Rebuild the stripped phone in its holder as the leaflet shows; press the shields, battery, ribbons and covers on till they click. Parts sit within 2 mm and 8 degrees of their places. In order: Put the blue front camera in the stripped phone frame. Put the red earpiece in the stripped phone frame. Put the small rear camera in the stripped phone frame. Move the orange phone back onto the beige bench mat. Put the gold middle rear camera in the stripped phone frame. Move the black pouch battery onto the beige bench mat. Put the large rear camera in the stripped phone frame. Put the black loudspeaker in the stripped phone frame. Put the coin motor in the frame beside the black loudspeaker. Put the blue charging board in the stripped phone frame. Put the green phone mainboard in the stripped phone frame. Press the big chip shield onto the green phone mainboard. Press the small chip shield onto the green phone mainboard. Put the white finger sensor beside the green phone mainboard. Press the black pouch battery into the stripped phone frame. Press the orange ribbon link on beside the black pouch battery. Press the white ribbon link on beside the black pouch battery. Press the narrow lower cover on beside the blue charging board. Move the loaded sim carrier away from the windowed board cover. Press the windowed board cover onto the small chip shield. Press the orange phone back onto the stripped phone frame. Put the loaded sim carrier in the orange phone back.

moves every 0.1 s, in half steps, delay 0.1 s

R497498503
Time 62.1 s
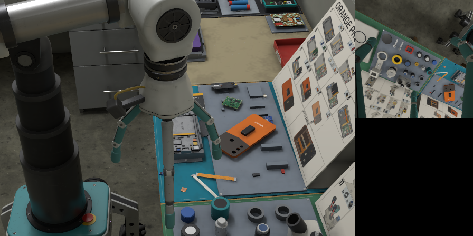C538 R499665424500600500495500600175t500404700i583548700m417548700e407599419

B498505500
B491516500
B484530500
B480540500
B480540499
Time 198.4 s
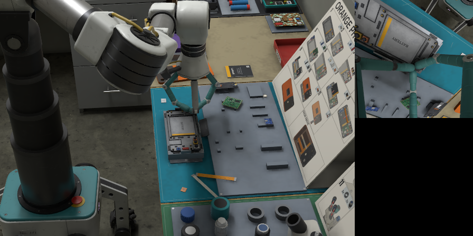C538 R512738554500600500492500600004t500495666i509503668m491503668e482639472

hold
R499500502
R500502503
R500502503
R500504503
R499504502
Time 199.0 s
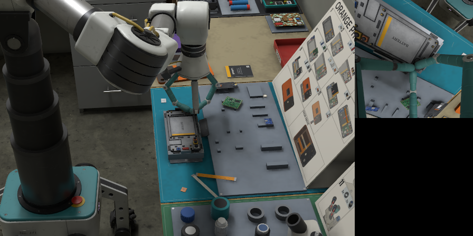C538 R512739554500600500492500600004t500495666i509503668m491503668e483640472

R499504502
R499504502
R499504502
R497504500
R499506502i492499497
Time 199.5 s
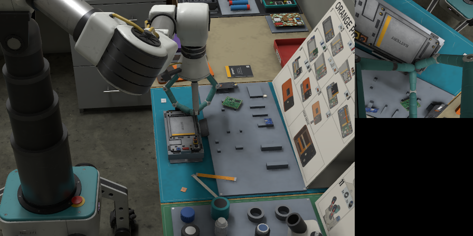C538 R512740554500600500492500600003t500495666i510503668m491503667e483640473

R499498502i493498497
hold
hold
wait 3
R497498503500498500500
R496498502500494500500
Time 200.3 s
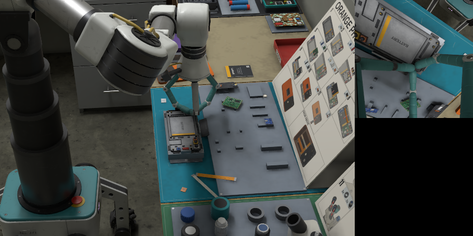C538 R512740554500600500492500600003t500495666i510503668m491503667e482640473

R496500502500492500500
R497500503500498500500m506499498
R499500504500506500500
R500500503500512500500
hold
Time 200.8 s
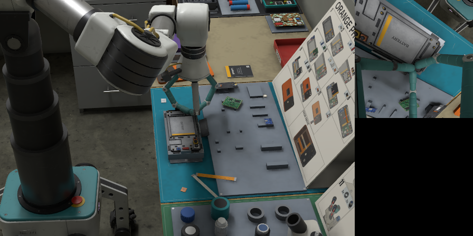C538 R512740555500600500490500599003t500495666i510503668m491503667e483640473

R500500500500498500500
R501500498500490500500i492499496
R500500497500492500500
R497500497500502500500
R496500499500510500500
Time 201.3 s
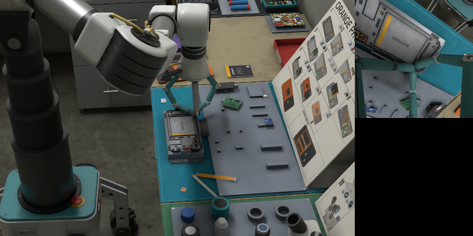C538 R512740554500600500489500599003t500495666i510503668m491503667e482640473

R496500502500512500500
R497500503500504500500
R497500503500496500500
hold
hold
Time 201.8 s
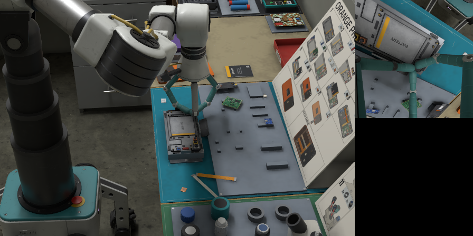C538 R512740554500600500493500600003t500495666i510503668m491503667e482641472

hold
hold
Ri496499498m503499499
Rt500501500i499500500m501500500
Rt500499500i501501500m499500500
Rt500498500i502501500m498501500
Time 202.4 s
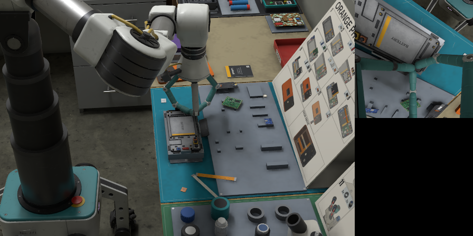C538 R512740554500600500492500600003t500495666i510503668m491503667e482641472

R499500502t500497500i503502500m497502500
Rt500496500i503502500m497502501
Rm496503501
Ri502501500
Rm497502501
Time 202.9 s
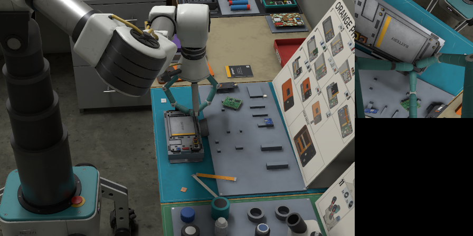C538 R512740554500600500492500600010t500491666i513505668m489504666e482641472

Rm500500501
Rm501499500
R497496503i501501501m502499500
R499492502
R499488502
R499474502
R497456503t500498501i498500499
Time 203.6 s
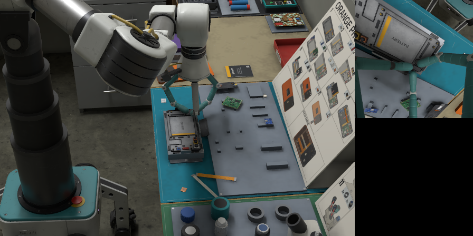C538 R512740554500600500492500600013t500491666i515506669m488505667e482640472

R497450503t500497501i497500499m501501500
R499464502t500497501
hold
Rt500499501i499500500m500501500
hold
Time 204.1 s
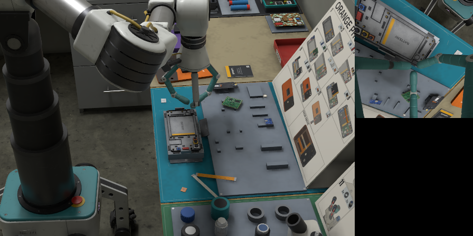C538 R512733554500600500492500600013t500487667i512506668m489506667e482637471

hold
R502482507498494499500
R510468513497484500500
R527466533494458500500
R541476551490430502500
R549490563487410502500e563476580
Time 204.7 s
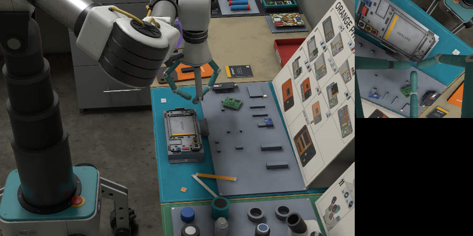C538 R514729556500600499483501599013t500487667i511506668m489506667e484636473

R549494563486400504500
R545496558486396504500
R542498552486396507500
R541498551487396510500
R539498550487396512500
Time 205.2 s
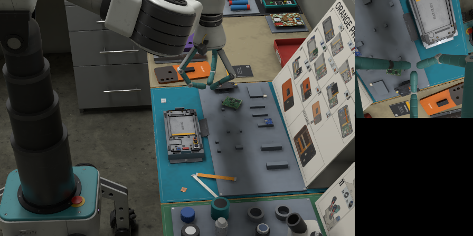C538 R524728567501600490425507566013t500487667i511506668m489506667e496631490

R539496550487396512500e536476584
R538498548487396515500
R538498548486396517500
R539498550486396519500
R539500552485396521500
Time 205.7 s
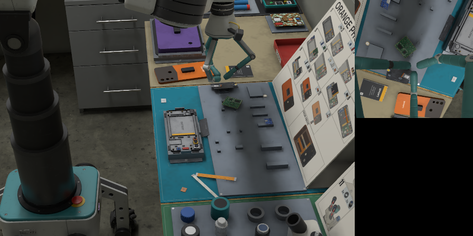C538 R532728576501598481400501498013t500487667i511506668m489506667e504627508

R541504554486398522500
R542518555486398525500
R541532551486402525500e504514599
R528546538489418522500e501522585
R517548526491438516500
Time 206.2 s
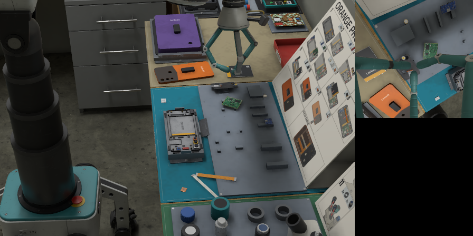C538 R541731586501596472427482434013t500487667i511506668m489506667e506627528

R506536511495464509500
hold
hold
R497500500500498500500
hold
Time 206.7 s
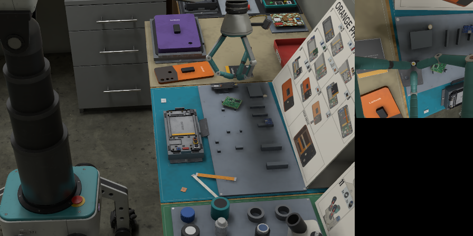C538 R544738589502595469450474418013t500487667i511506668m489506667e506630535

hold
R499498502
R497504500
R497514497
R497520495500498500500
R497518495
R498514496
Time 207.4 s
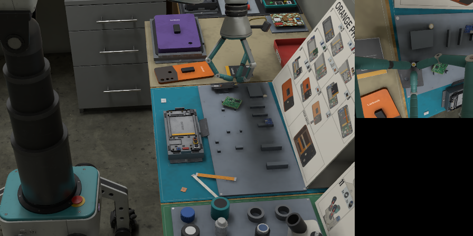C538 R543740588502595469450474417013t500487667i511506668m489506667e506632535

R498510499
R498506499
R498504499
hold
hold
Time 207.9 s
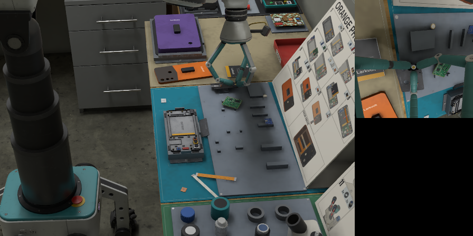C538 R543742588503595469451474417013t500487667i511506668m489506667e505633535

hold
Rt500503500i497499500m502499500
Rt500505500i495498500m504498500
Rt500505500m504498500
Rt500505500i496497500m504498500
Rt500505500i496497500m504497500
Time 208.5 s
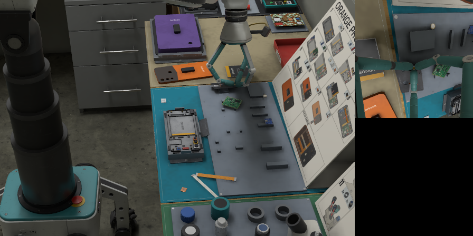C538 R543742587503595469451474417005t500492667i507504668m492505667e505633535

Rt500501499i498499499m501499499
Rt500504496i495497495m505497496
Rt500507494i491495493m508495494
Rt500508494i490494493m510494493
Rt500508495m510494494
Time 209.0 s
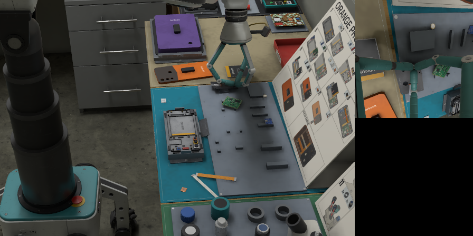C538 R543742587503595469451474417003t500492667i507504668m492504667e505633535

hold
hold
hold
hold
hold
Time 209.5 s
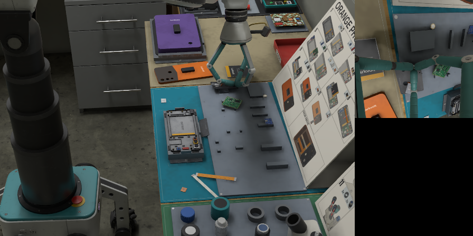C538 R543742587503595469451474417003t500492667i507504667m493504667e505633535

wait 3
R497496503i491495494m509495494
hold
R499492504
R497488503
R496474502
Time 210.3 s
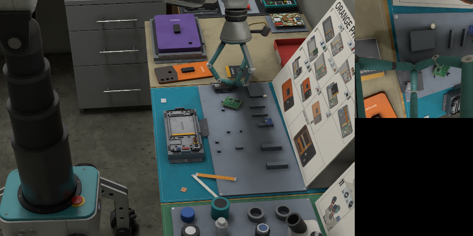C538 R543742588503595469451474417003t500492667i507504667m493505667e505633535

R490460494
R468452470506500500500
R443452443511498502500
R417466415520496504500
R399480397527494505500e469476315
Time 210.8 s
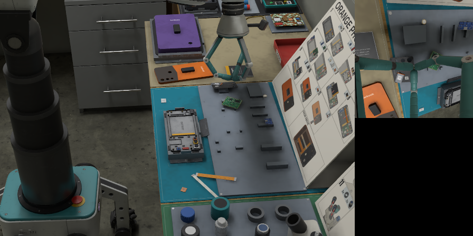C538 R540735584503596471451476416003t500492667i507504667m493504667e506628526

R390490389530494505500e450482304
R387496386533492505500e430488305
R390500395530492505500
R401506407526494504500
R426522433517496504500
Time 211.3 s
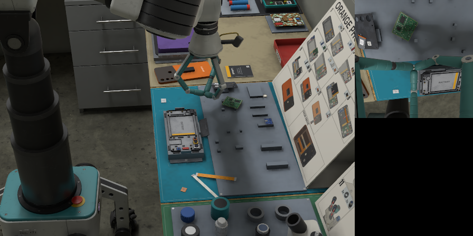C538 R519733563502600492456493411003t500492667i507504667m493505667e496624488

R453532459510498504500
R477530483
hold
hold
hold
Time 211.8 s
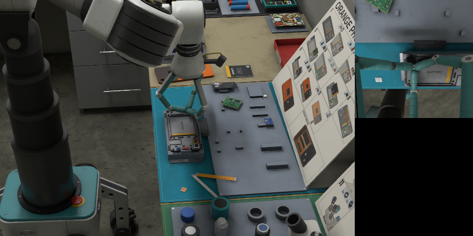C538 R509739554500600500457500410003t500492667i507504667m493505667e487627474

hold
hold
R499500502501500498500
R499502502
R497504500
hold
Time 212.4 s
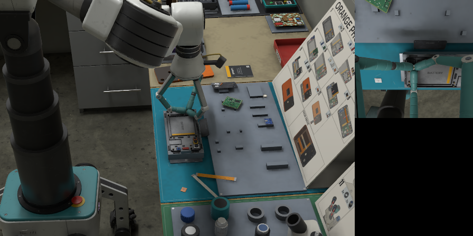C538 R509739554500600500457500410003t500492667i507504667m493505667e487628474

R499504502
R499504502
R499504502
R499504502
R497506500t500507496i491494495
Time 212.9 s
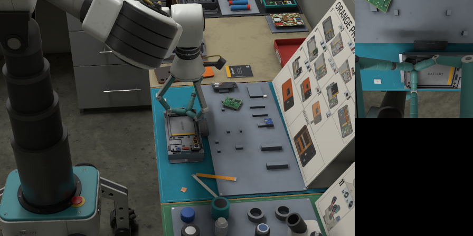C538 R509740554500600501457501410003t500493667i507504667m492505667e487628474

R499498502
hold
hold
hold
hold
